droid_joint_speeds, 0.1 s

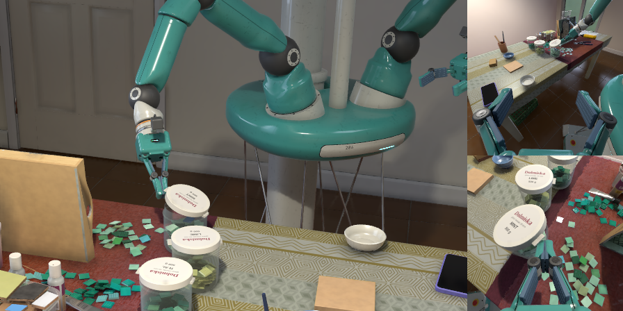R joints 71 29 101 79 37 45, 372 -648 872, 73 -10 -67, -13 -99 0, 0. L joints 7 19 129 71 57 31, 414 42 1046, 14 -94 -31, -99 -13 -6, 96. Torso joints 539. Camera 1796 -1175 1573, -83 41 -38, 43 90 3

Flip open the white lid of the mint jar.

[-0.19, -0.18, 0.04, -0.19, -0.15, 0.31, 1.00, 0.00, 0.00, 0.00, 0.00, 0.00, 0.00, 0.00, 0.000]
